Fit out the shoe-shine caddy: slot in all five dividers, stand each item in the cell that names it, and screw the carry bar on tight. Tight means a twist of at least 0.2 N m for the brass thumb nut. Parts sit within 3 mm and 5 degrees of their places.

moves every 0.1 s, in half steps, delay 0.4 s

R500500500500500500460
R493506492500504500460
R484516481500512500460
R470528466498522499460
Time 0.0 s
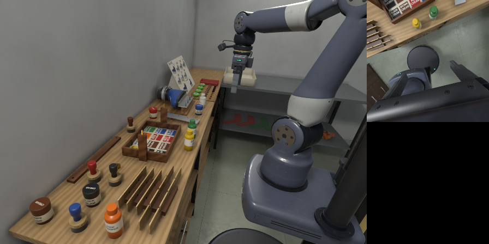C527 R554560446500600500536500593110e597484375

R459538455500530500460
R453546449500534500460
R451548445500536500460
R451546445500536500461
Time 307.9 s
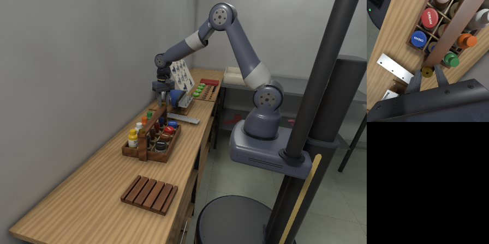C527 R477606507500600500419500442033e539497476

R501498498500578500500
R501498498500600500500
R501498498502604501500
R501498498502606501500
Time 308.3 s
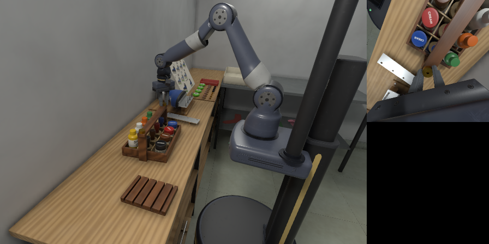C527 R478606507500600500418500443024e539497476

R501498498500604500500
R500498497500606500500
R500498497500606500500
R498498499501604498500
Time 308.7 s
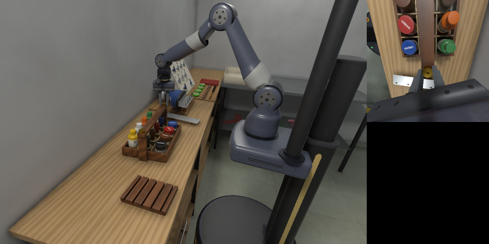C527 R478606507500600500400500506024e539497476

R498498499501606498500
R498498499502606501500
R498498499502606501500
R498498499502606501500
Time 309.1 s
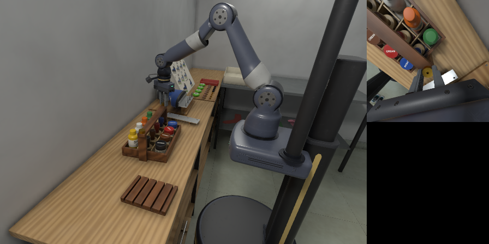C527 R478606507500600500433500574024e539497476

R498498499502606501500
R500498500502606501500
R500498500502606501500
R500496500503606500500
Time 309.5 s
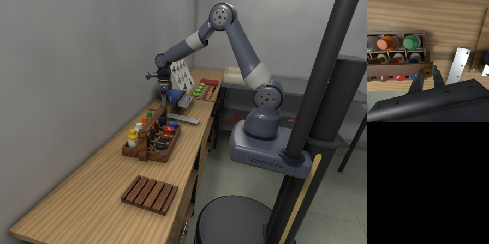C527 R478606507501600500505500600024e539497476

R500496500503606500500
R500496500503606500500
R500496500503606500500
R500496500501604498500
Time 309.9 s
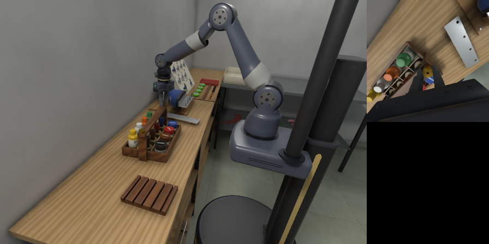C527 R478606507500600499574500567024e539497476

R500496500501604498500
R500496500501606498500
R500496500501604498500
R500496500502604501500
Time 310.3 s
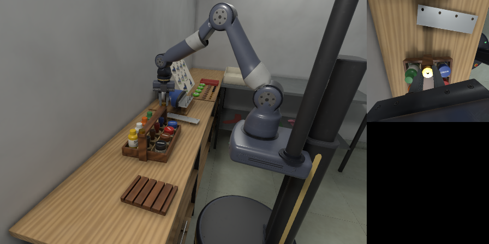C527 R478606507500600500600500494024e539497476

R500496500502606501500
R500496500501606498500
R500496500501602498500
R501496498502570501500
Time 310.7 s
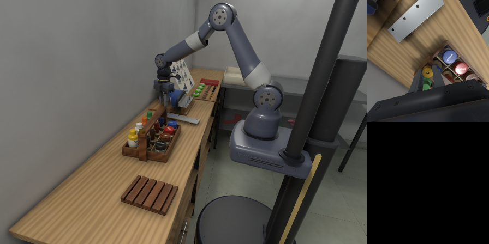C527 R478606507500600500566500425024e539497476

R501496498502528501500
hold
hold
R501496498500498500511
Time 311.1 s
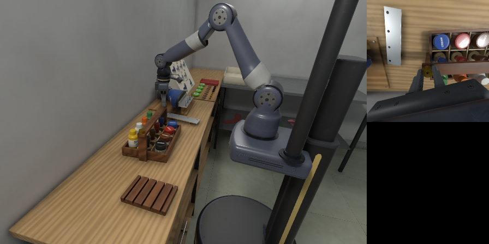C527 R477606507500600500494500400024e539498476

hold
hold
hold
R502500501500498500500
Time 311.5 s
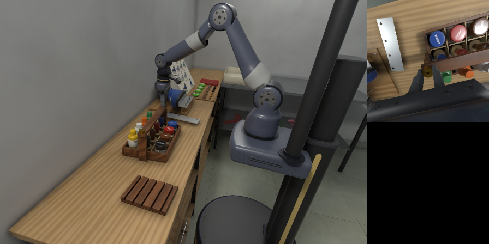C527 R477606507500600500482500402024e539497476

R502500501500466500500
R503498500500424500500
R503498500500400500500
R503498500500394500500
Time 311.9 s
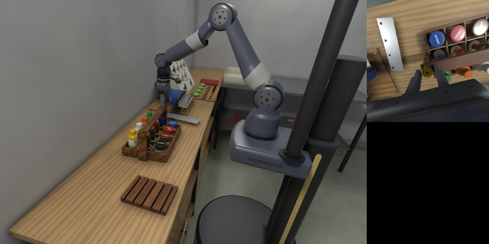C527 R477606506500600500483500402035e539497476

R502500501499396502500
R502498501499396502500
R503498500500396500500
R501498498500396500500
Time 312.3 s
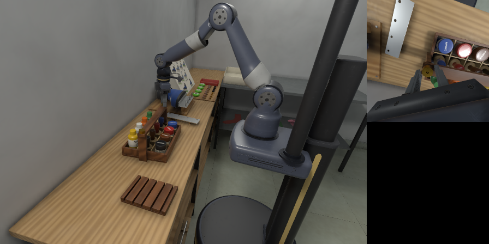C527 R477606506500600500539500408035e539497476

R501500498498394499500
R502500501498396499500
R502498501500396500500
R502498501499396502500
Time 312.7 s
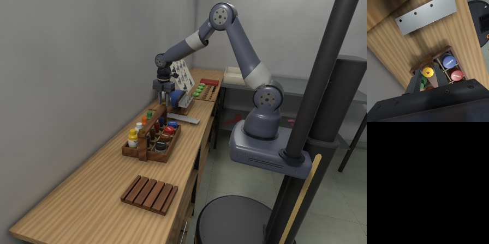C527 R477606506500600500592500461035e539497476

R503498500499396502500
R503498500500396500500
R503498500500396500500
R503500500498396499500
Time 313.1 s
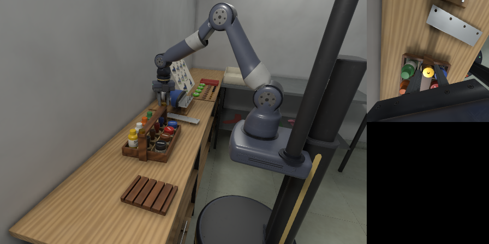C527 R477606507500600500592500539035e539497476

R502500501498396499500
R500498500500396500500
R501498498500396500500
R503498500500396500500
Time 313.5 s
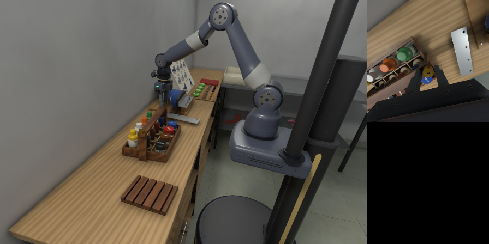C527 R477606507500600500538500593035e539497476

R502498501499396502500
R502498501499396502500
R503500500500396500500
R503500500500394500500
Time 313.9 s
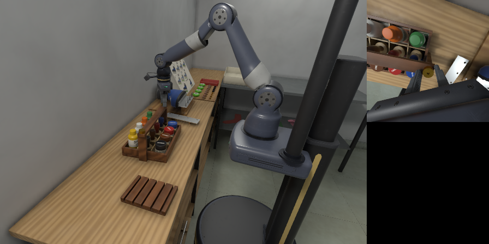C527 R477606506501600500461500592035e539497476

R503498500500396500500
R502498501500396500500
R500498500500396500500
R501500498498398499500
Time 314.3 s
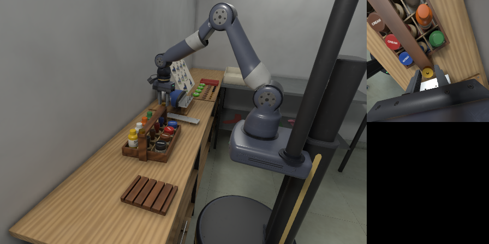C527 R477606507500600500408500538035e539497476

R503498500500432500500
R502498501499472502500
hold
R503500500500500500465
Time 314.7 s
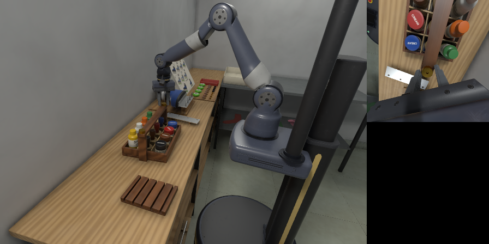C527 R477606507500600500408500462035e539497476

hold
hold
hold
R500498500500504500500
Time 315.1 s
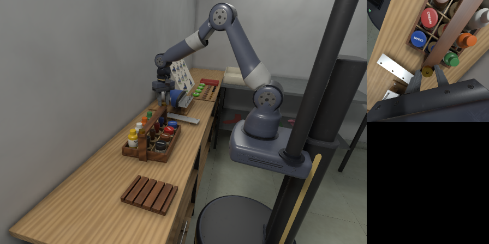C527 R477606507500600500418500443035e539497476

R500498500500536500500
R500498500500576500500
R500498500502600501500
R500498500502606501500
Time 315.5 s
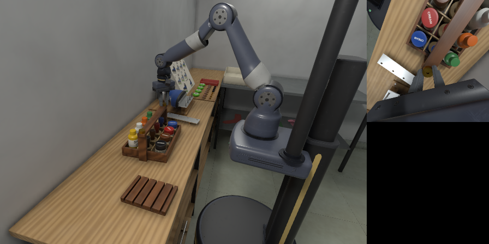C527 R478606507500600500418500443024e539497476

R500498500500606500500
R500498500500606500500
R500498500502606501500
R500498500503604500500
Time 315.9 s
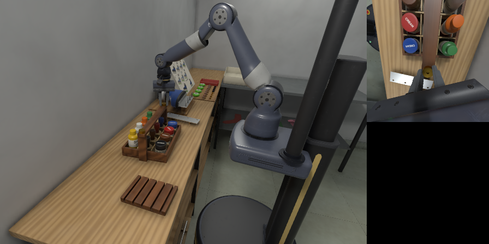C527 R478606507500600500400500496024e539497476

R500498500501604498500
R500498500500604500500
R500498500500604500500
R500498500502604501500
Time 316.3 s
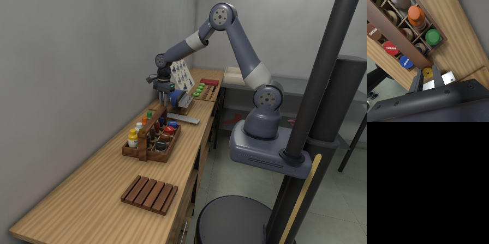C527 R478606507500600500427500568024e539497476

R500498500502606501500
R500498500502606501500
R500498500503604500500
R501496498503604500500
